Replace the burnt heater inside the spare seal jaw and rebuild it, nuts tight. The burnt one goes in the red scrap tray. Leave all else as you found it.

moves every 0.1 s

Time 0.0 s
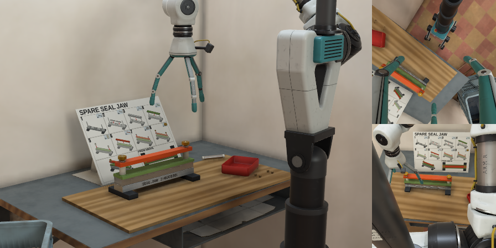C512 R498580677500600500437500422175t500404700i583548700m417548700e564466720

R500499498
R498499495t500506500i495497500m505497500
R495499491t500512500i490494500m510494500
R494500490t500511500i490494500m510494500
R495500491t500511500i491495500m509495500
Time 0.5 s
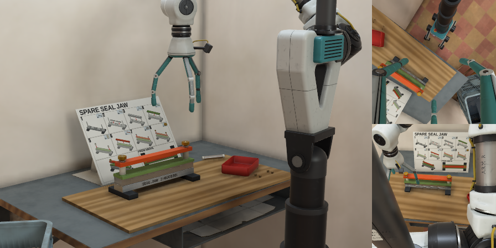C512 R496581675500600500437500422153t500417700i572541700m428541700e563467719

R497499495t500511500i490495500m510495500
Rt500511500i491495500m509495500
Rt500511500i491495500m509495500
Rt500511500i491494500m509494500
Rt500511500i491494500m509494500
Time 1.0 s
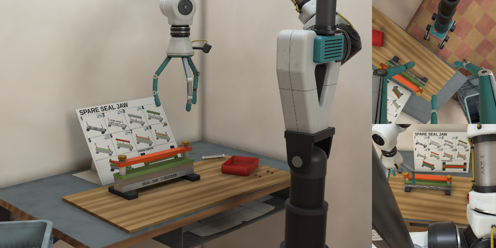C512 R496580675500600500437500422120t500434700i558534700m442534700e562467718

Rt500511500i490494500m510494500
R500499497t500511500i490495500m510495500
Rt500511500i490495500m510495500
Rt500512500i490494500m510494500
Rt500512500i490494500m510494500
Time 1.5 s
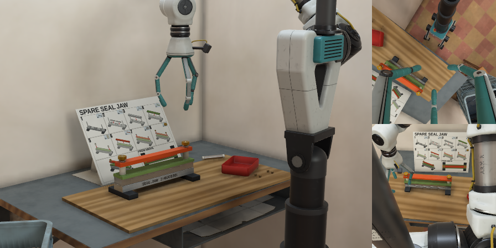C512 R496580675500600500437500422083t500454700i542524700m458524700e562467718

R501499498t500512500i490494500m510494500
Rt500512500i489494500m511494500
Rt500511500i489494500m511494500
Rt500506500i495497500m505497500
Rt500503500i495497500m505497500
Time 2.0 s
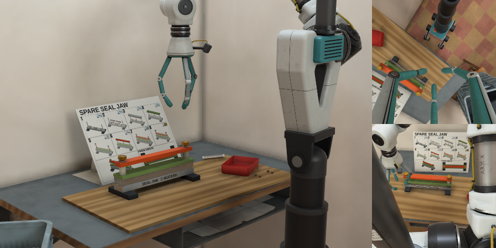C512 R496580675500600500437500422046t500472700i526515700m474515700e562467718

Rt500507498i492495498m508495498 B501502500
Rt500501500i498499500m502499500 B503510500
R499499498 B508525500
B513540500
Rt500499500m499500500 B516547500
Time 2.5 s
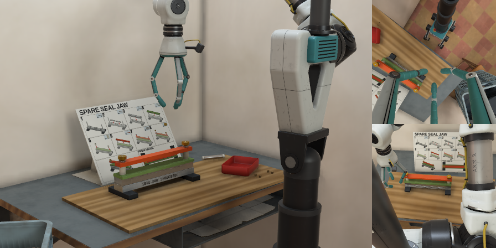C512 R487580670500600499437499422041t500474700i523514700m477514700e554467712

B515545500
B511533500
B506516500
hold
hold
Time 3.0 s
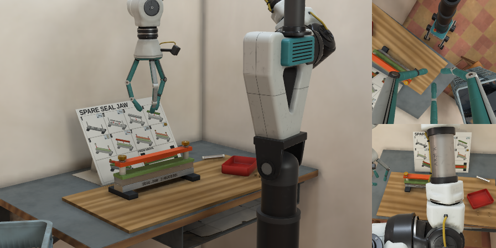C512 R474581660501600501437501422041t500473700i523514700m477513700e542466705

hold
hold
hold
hold
hold
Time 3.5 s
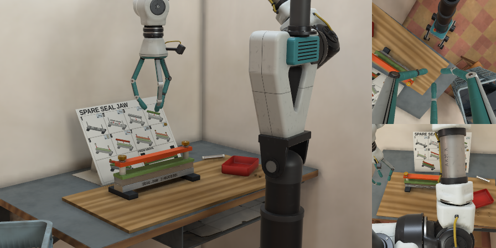C512 R476580663500600500437500422041t500473700i523514700m476513700e542467706

hold
hold
hold
R499503503500503500500 B500500500
R495508508500507500500
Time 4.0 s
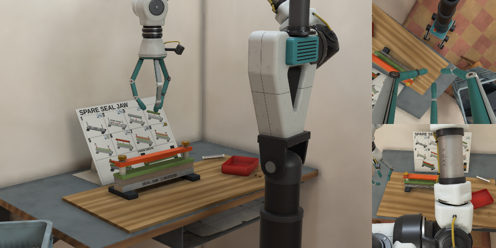C512 R475581662500600500436500423041t500473700i523514700m476513700e542467706

R489516516500511500500
R483523524500512500500
R477532534500513500500
R473538542500514500500
R470543546501515500500
